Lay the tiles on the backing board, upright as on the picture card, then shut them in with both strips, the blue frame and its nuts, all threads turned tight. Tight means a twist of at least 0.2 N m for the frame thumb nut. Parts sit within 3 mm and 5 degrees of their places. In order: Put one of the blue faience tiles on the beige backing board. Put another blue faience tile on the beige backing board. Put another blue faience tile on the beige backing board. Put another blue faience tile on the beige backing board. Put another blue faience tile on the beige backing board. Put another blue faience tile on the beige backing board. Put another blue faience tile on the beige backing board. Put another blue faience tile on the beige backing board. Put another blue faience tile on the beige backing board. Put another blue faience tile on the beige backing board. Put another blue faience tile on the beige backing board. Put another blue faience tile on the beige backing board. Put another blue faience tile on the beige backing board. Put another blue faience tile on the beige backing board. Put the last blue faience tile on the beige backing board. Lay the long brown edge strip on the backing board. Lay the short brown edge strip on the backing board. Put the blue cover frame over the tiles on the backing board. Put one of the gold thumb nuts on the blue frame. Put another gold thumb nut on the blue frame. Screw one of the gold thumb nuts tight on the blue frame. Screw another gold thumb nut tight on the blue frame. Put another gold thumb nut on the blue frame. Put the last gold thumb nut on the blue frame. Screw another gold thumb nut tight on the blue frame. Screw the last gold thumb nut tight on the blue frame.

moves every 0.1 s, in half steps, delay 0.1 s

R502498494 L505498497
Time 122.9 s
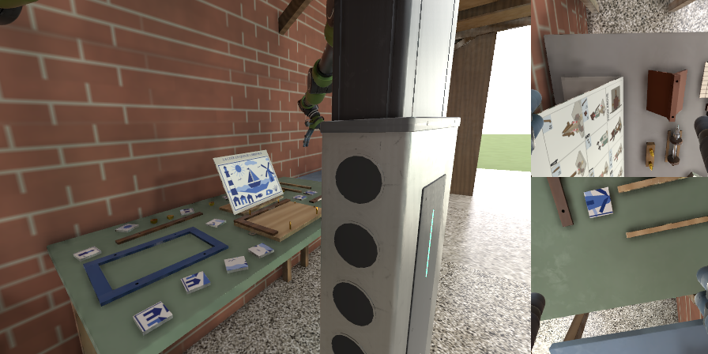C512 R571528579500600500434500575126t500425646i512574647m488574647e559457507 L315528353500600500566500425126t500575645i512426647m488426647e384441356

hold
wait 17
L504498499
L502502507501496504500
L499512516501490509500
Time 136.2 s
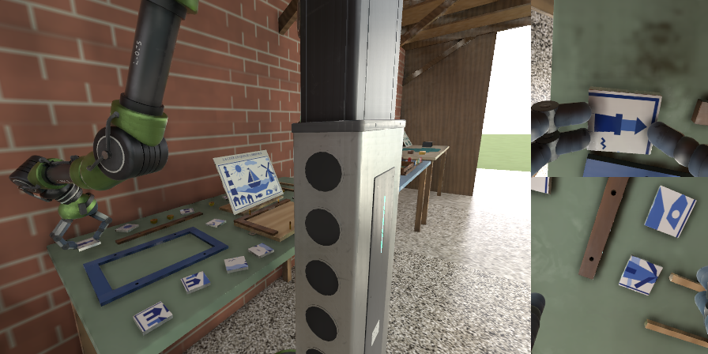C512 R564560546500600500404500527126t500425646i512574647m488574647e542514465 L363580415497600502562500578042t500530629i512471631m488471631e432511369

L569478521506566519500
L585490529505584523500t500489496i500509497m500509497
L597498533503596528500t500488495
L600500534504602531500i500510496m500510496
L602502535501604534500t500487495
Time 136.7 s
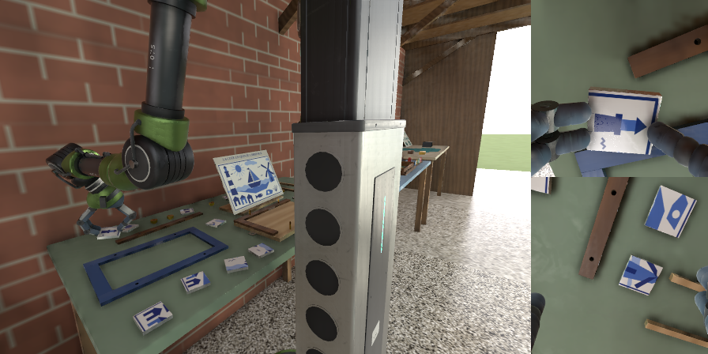C512 R564561546500600500404500527126t500425646i512574647m488574647e542514465 L380576421483598512595513530042t500530629i512471631m488470631e446516367

L600500534499604535500t500486494i500511496m500511496
L600500534496606537500
R501498498 L599500532493608533500
L599500532487610532500t500485493i500512495m500512495
L597500531483610530500
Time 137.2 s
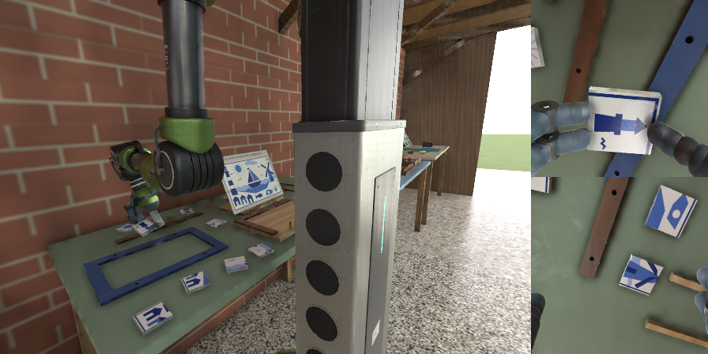C512 R564561547500600500404500527126t500425646i512574647m488574647e542514465 L403576430474592529578538450042t500530629i512471631m488471631e462518360

L597500533480612527500t500484492i500513495m500513495
L597500533477612524500
L597498533474610521500t500483492i500514495m500514495
L597498531471610518500
L597498533470610515500t500482491i500515494m500515494
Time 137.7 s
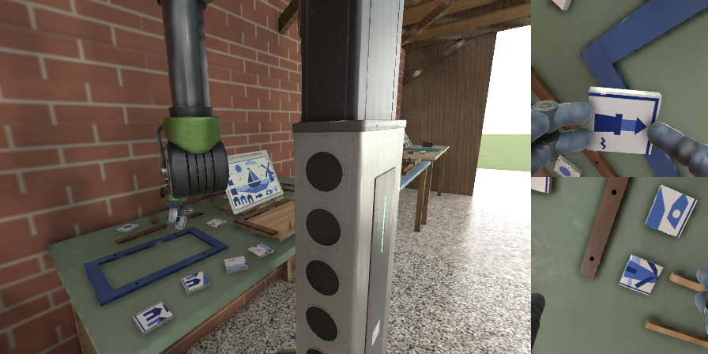C512 R564561547500600500404500527126t500425646i512574647m488574647e542514465 L425576438483593532500533406042t500530629i512471631m488471631e467519356

L598498533470608515500
L598498535471608511500t500481490i500516494m500516494
L600498536471606509500
L598498535474606508500t500480489i500517493m500517493
L600498534478606507500
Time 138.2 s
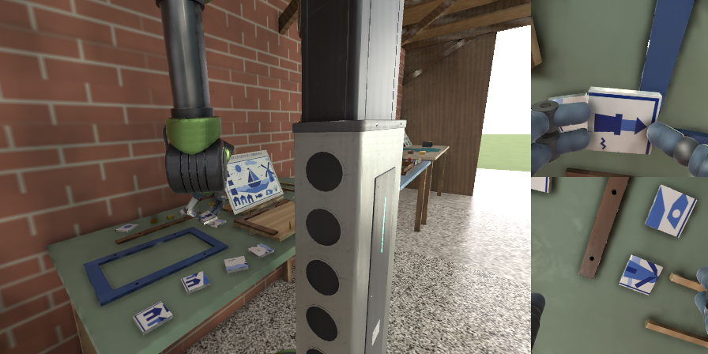C512 R564561547500600500404500527126t500425646i512574647m488574647e542514465 L448576446496598517424508436042t500530629i512471631m488471631e467518360

L600498534482606504500
L601500532484606505500
L600500534488606504500
L598498533490604503500
L593502532493596502500
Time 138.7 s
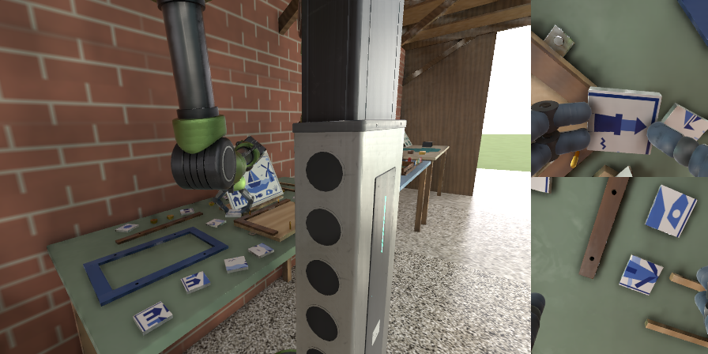C512 R564561547500600500404500527126t500425646i512574647m488574647e542514465 L472576454499600504401499515042t500530629i512471631m488470631e469518365

L581508528496586501500
L561520521498564499500
L538528513498544499500
L518528504499524497500
L506520500
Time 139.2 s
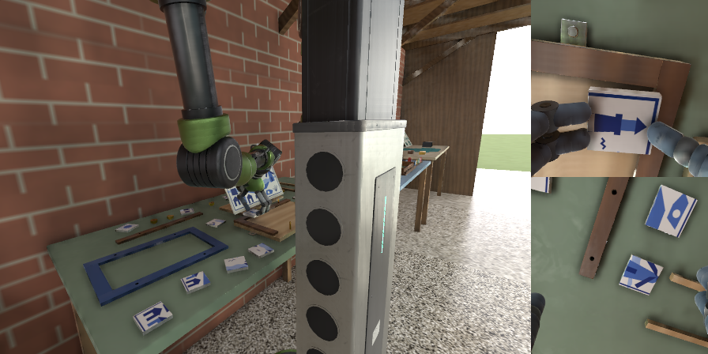C512 R564561547500600500404500527126t500425646i512574647m488574647e542514465 L487580460499600500424499565042t500530629i512471631m488470631e471518367

hold
hold
hold
hold
L501506498
L501512498
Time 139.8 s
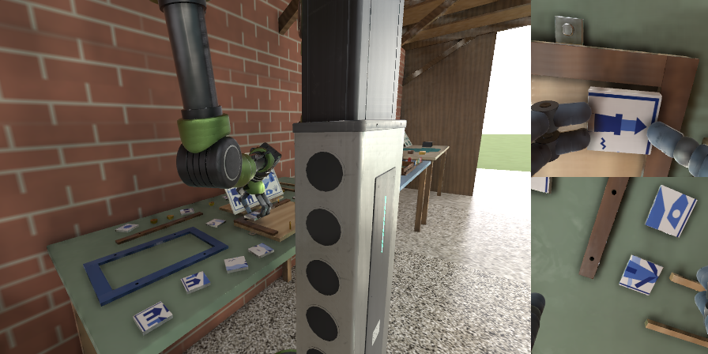C512 R564561547500600500404500527126t500425646i512574647m488574647e542514465 L487582460500600500425500567042t500530629i512471631m488470631e471518367

L501516498
L501514498
L499510497
L495504496
L492500497
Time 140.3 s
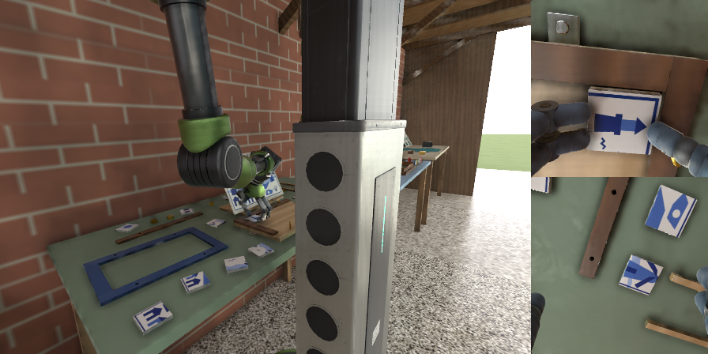C512 R564561547500600500404500527126t500425646i512574647m488574647e542514465 L487585460500600500425500567042t500530629i512471631m488470631e471518367

L492498497
L494500498
L497504497t500484493i500513495m500513495
L497504497t500494498i500505499m500505499
Lt500501500i500499500m500499500
